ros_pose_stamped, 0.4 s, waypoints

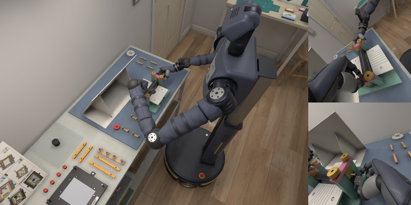R 405 -154 66, 26 83 -50, 96 -30 1, 12, tips 14 31 123, 17 70 125, 6 45 63, -10 43 56, -22 42 51. L 461 41 144, 1 -2 -100, 9 100 -1, 0, tips 14 -38 125, 16 -57 126, 7 -44 74, -10 -40 66, -21 -39 59. Base. Camera 235 812 1194, 11 -56 -82, -97 -25 4
right_pose: {position: {x: 0.4053, y: -0.1537, z: 0.0664}, orientation: {x: -0.696, y: -0.514, z: -0.405, w: 0.295}}
right_gripper: {position: 0.0121}
right_thumb: {thumb_x: 0.0140, thumb_y: 0.0308, thumb_z: 0.1229}
right_index: {index_x: 0.0165, index_y: 0.0704, index_z: 0.1248}
right_middle: {middle_x: 0.0063, middle_y: 0.0453, middle_z: 0.0628}
right_ring: {ring_x: -0.0103, ring_y: 0.0430, ring_z: 0.0562}
right_little: {little_x: -0.0219, little_y: 0.0417, little_z: 0.0508}
left_pose: {position: {x: 0.4609, y: 0.0410, z: 0.1439}, orientation: {x: 0.045, y: 0.999, z: -0.007, w: 0.008}}
left_gripper: {position: 0.0000}
left_thumb: {thumb_x: 0.0140, thumb_y: -0.0376, thumb_z: 0.1245}
left_index: {index_x: 0.0160, index_y: -0.0571, index_z: 0.1256}
left_middle: {middle_x: 0.0066, middle_y: -0.0438, middle_z: 0.0745}
left_ring: {ring_x: -0.0098, ring_y: -0.0399, ring_z: 0.0660}
left_little: {little_x: -0.0211, little_y: -0.0390, little_z: 0.0595}
base: {forward: 0.0000, left: 0.0000, turn_left: 0.000}

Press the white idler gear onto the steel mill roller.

right_pose: {position: {x: 0.4083, y: -0.1544, z: 0.0650}, orientation: {x: -0.696, y: -0.514, z: -0.405, w: 0.295}}
right_gripper: {position: 0.0001}
right_thumb: {thumb_x: 0.0180, thumb_y: 0.0687, thumb_z: 0.1039}
right_index: {index_x: 0.0233, index_y: 0.0260, index_z: 0.1026}
right_middle: {middle_x: 0.0063, middle_y: 0.0446, middle_z: 0.0635}
right_ring: {ring_x: -0.0105, ring_y: 0.0433, ring_z: 0.0561}
right_little: {little_x: -0.0214, little_y: 0.0418, little_z: 0.0510}
left_pose: {position: {x: 0.4618, y: 0.0425, z: 0.1251}, orientation: {x: 0.044, y: 0.999, z: 0.001, w: 0.001}}
left_gripper: {position: 0.0006}
left_thumb: {thumb_x: 0.0180, thumb_y: -0.0456, thumb_z: 0.1215}
left_index: {index_x: 0.0151, index_y: -0.0612, index_z: 0.1270}
left_ring: {ring_x: -0.0099, ring_y: -0.0398, ring_z: 0.0659}
left_little: {little_x: -0.0208, little_y: -0.0390, little_z: 0.0595}
